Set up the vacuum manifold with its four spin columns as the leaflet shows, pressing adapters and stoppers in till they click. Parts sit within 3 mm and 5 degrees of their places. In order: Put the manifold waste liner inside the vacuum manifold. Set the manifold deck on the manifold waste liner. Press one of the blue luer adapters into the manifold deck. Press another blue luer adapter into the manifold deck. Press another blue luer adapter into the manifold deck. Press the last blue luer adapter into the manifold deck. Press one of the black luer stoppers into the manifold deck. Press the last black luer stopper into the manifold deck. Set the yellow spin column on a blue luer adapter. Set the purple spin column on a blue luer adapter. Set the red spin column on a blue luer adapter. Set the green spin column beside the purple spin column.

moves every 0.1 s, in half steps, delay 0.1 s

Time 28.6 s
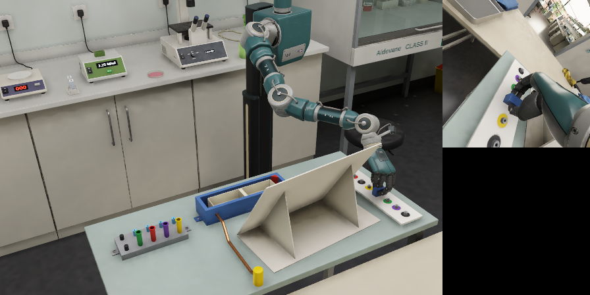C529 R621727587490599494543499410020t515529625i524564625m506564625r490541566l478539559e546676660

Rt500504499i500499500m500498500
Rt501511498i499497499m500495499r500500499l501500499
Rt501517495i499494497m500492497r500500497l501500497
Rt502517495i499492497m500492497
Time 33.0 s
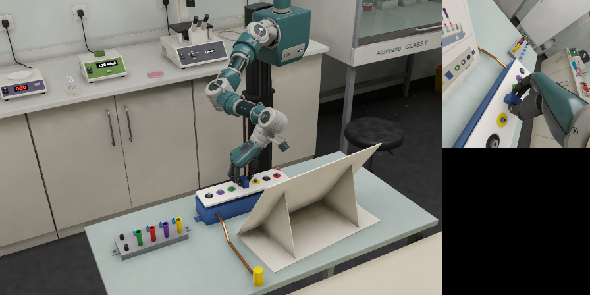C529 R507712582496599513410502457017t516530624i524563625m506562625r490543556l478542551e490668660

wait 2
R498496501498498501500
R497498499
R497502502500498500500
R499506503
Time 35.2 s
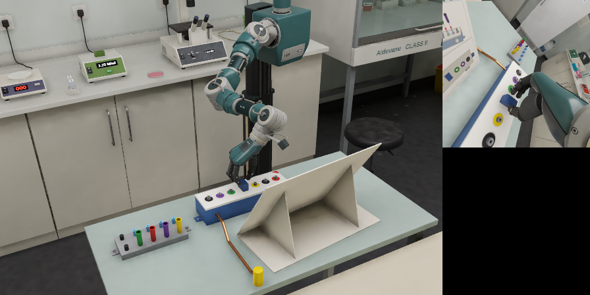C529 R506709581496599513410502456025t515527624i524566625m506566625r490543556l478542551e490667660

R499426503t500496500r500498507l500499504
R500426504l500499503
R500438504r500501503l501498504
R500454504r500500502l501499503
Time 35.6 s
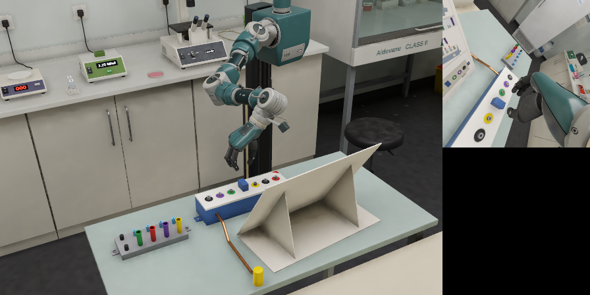C529 R506693582496599513410502456036t515521625i524572626m506572625r490541563l478540556e489661658

R499476503r500500502l501499504
R499490503l500500502
Rr500499501
R500498504r500499501
hold
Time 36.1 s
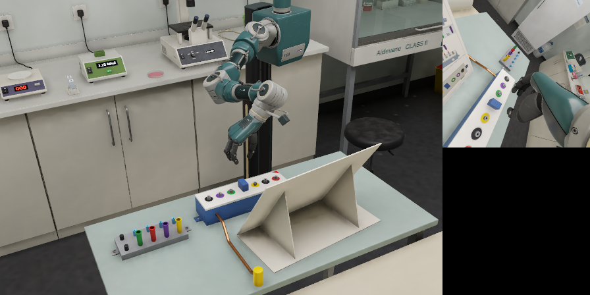C529 R506690582496599513410502456036t515521625i524572626m506572625r490540566l478539559e489660658

B500498500
B499495500
B499491500
B498487500
B498484500
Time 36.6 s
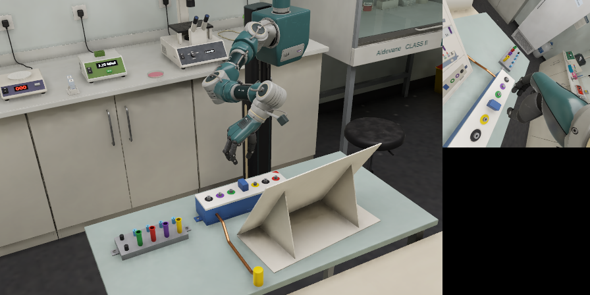C529 R505690581496599513410502456036t515521625i524572626m506572625r490540566l478539559e488660657

B497481500
B497477500
B497474500
B496471500
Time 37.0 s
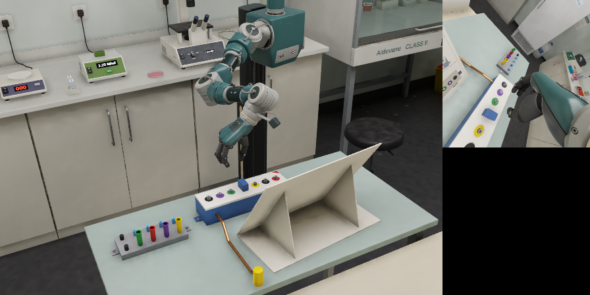C529 R497690576496599513410502456036t515521625i524572626m506572625r490540566l478539559e479660651

B496468500
B495465500
B495463500
B495461500
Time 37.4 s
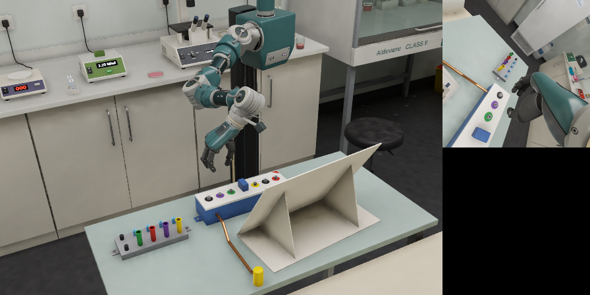C529 R485690569496599513410502456036t515521625i524572626m506572625r490540566l478539559e466660644

B495458500
B494456500
B494454500
B494453499
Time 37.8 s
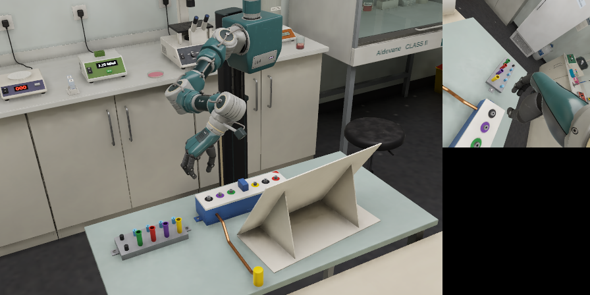C529 R472690561496599513410502456036t515521625i524572626m506572625r490540566l478539559e455660637

B494452499
B494451500
B493449500
B493448500
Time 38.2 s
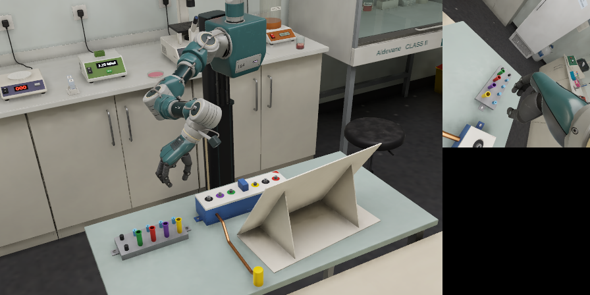C529 R454690551496599513410502456036t515521625i524572626m506572625r490540566l478539559e437660627

B493448500
B494449500
B493449500
B493450500
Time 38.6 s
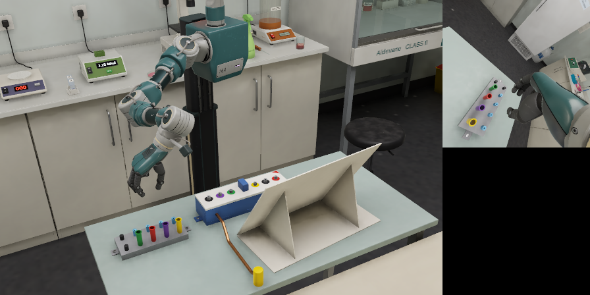C529 R433690538496599513410502456036t515521625i524572626m506572625r490540566l478539559e414660613

B493450500
B494451500
B494452500
B494454500
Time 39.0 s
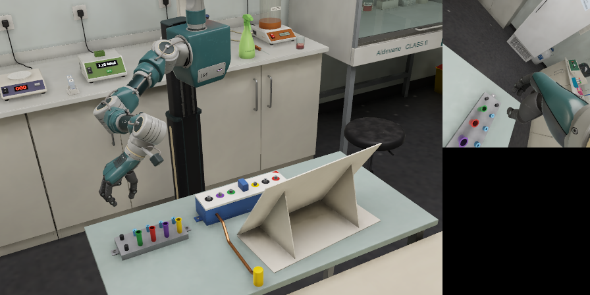C529 R417690529496599513410502456036t515521625i524572626m506572625r490540566l478539559e400660605

B494455500
B494457500
B495459500
B495462500
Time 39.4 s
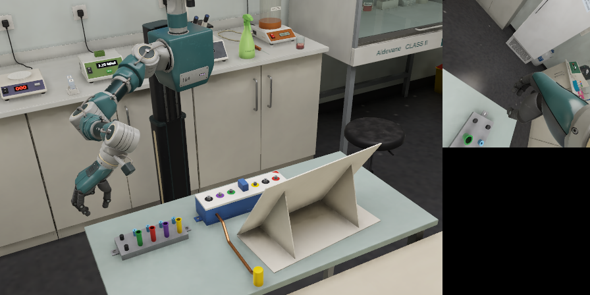C529 R401690519496599513410502456036t515521625i524572626m506572625r490540566l478539559e384660595

B495464500
B496467500
B496470500
B497473500
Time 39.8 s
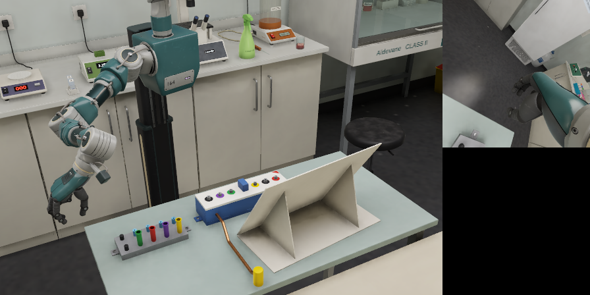C529 R386690510496599513410502456036t515521625i524572626m506572625r490540566l478539559e368660586

B497476500
B497479500
B498482500
B498486500
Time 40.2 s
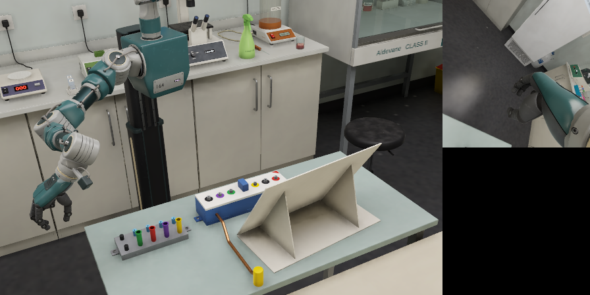C529 R378690505496599513410502456036t515521625i524572626m506572625r490540566l478539559e360660581

B499490500
B499494500
B500497500
hold
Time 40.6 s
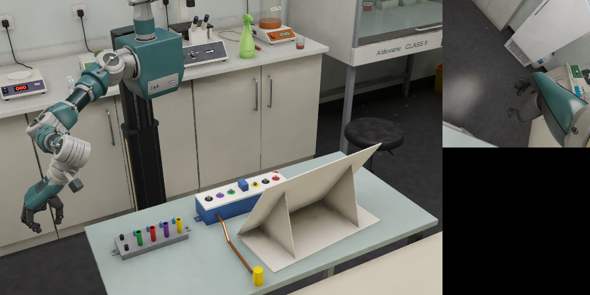C529 R375690503496599513410502456036t515521625i524572626m506572625r490540566l478539559e358660579

hold
R508490509498490501500t500503500i500498500m500497501
R515482514499478503500t500507499i499496500m500498500r500500499
R524482521498462504500t500502500i500498500m500499500r500501500
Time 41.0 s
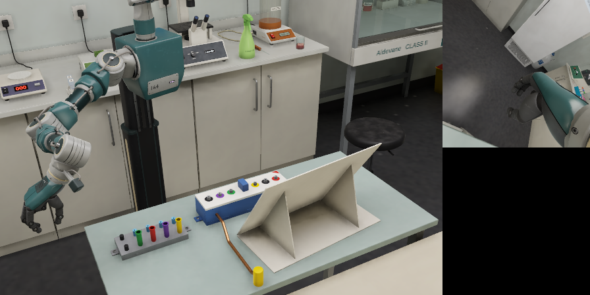C529 R375689503495599512411502454034t515522625i524571626m506572625r490540566l478539559e357660580

R531490526497452506500m500499500r500500501
R536496530497446506500r500500501
R540500530497444506500
R541502531497444506500
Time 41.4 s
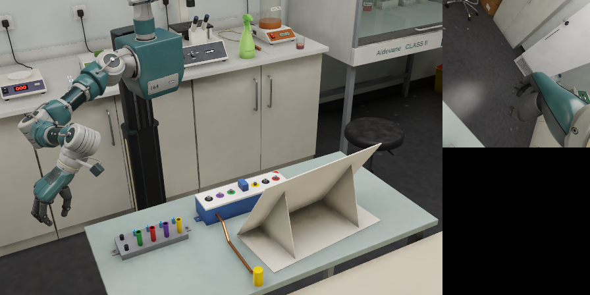C529 R381687508488599507430497428030t515524624i524569626m506570625r490540566l478539559e349658583

R543504533497444506500
R544506535497444506500
R545508534497444506500
R545510534499444505500
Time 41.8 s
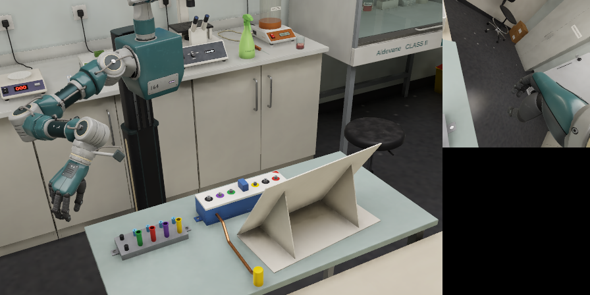C529 R390688514480598497470491405030t515524625i524569626m506569625r490540566l478539559e339653589

R545510534498446504500
R545512537498446504500
R545512537496444505500
R545514537497444506500
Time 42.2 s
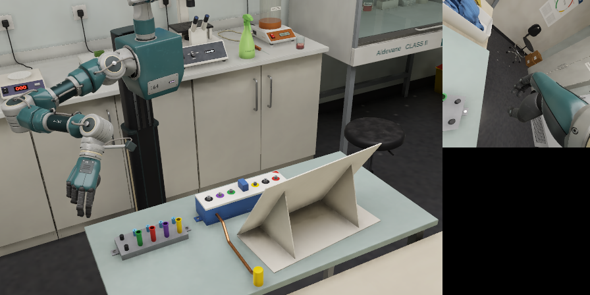C529 R398690520479597488505488401030t515524625i524569626m506569625r490540566l478539559e335649593

R546516536497444506500
R545516534497444506500
R545516534496444505500
R546516536498446504500
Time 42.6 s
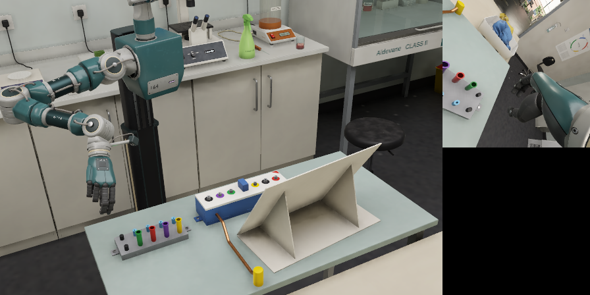C529 R408693526481595477544487411030t515524625i524569626m506569625r490540566l478539559e331643596

R545518537499446505500
R546518536497444506500
R546520536496444505500
R547520537496444505500
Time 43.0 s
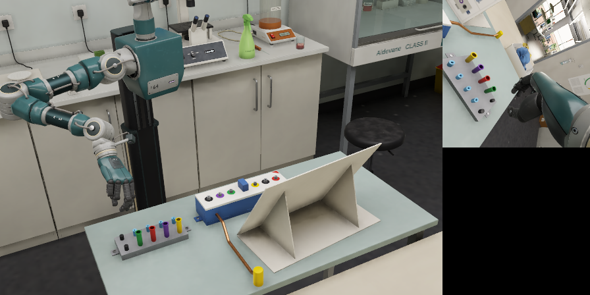C529 R418697533487594468576488436030t515524625i524569626m506569625r490540566l478539559e330640597

R547520537497444506500
R549522536497444506500
R548524535497444506500
R549526536497444506500
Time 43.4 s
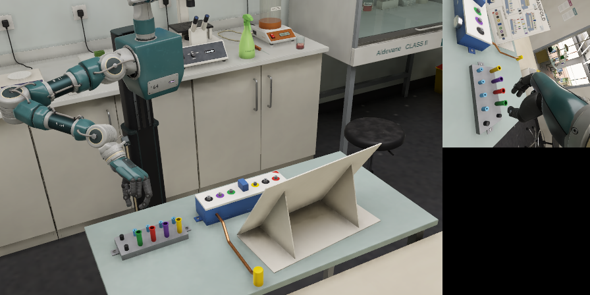C529 R429702541499592462597492476030t515524625i524569626m506569625r490540566l478539559e332646595

R549526536497444506500
R551530540497444506500e527540482
R553532539497446506500
R553538539498456504500
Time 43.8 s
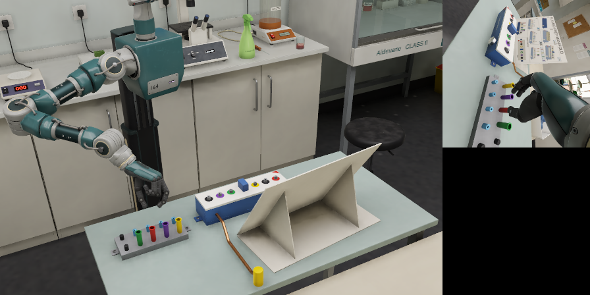C529 R438708547508592461599496511030t515524625i524569626m506569625r490540566l478539559e336653592

R549542536499468503500
R537540527498484501500
R523532516
R511520510
